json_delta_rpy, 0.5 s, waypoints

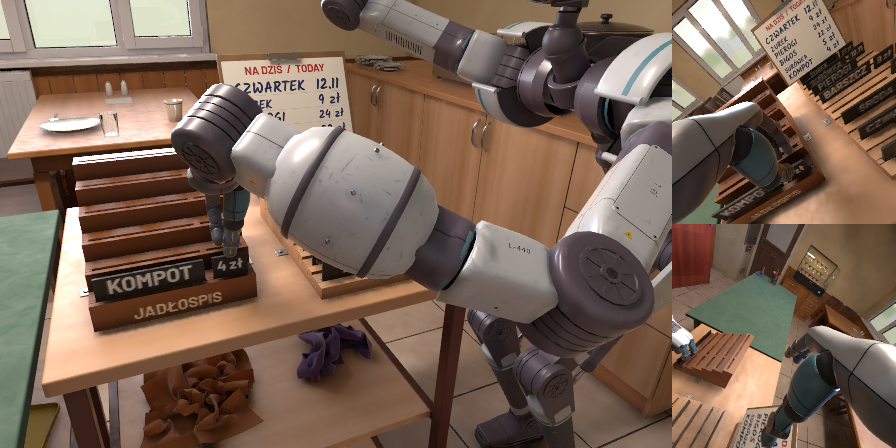R 723 -221 510, 0 0 -100, 100 0 0, 119, tips 21 -14 152, 30 130 154, 6 130 155. L 840 122 107, 2 -13 -99, -8 99 -13, 16, tips 21 -40 153, 34 -75 154, 9 -76 155. Base. Camera 889 829 454, -28 -86 -42, -95 30 1

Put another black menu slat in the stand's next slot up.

{"right": {"position": {"x": -0.5, "y": -0.2, "z": 0.1}, "thumb": {"thumb_x": 0.0, "thumb_y": 0.1, "thumb_z": 0.0}}, "left": {"position": {"x": -71.8, "y": -78.1, "z": 36.5}, "rotation": {"roll": -0.2, "pitch": 0.2, "yaw": 0.5}, "thumb": {"thumb_x": 0.0, "thumb_y": -0.2, "thumb_z": 0.0}, "index": {"index_x": 0.0, "index_y": 0.3, "index_z": 0.0}, "middle": {"middle_x": -0.1, "middle_y": 1.1, "middle_z": -0.1}}, "base": {"forward": -0.1, "left": 0.0, "turn_left": 0.0}}
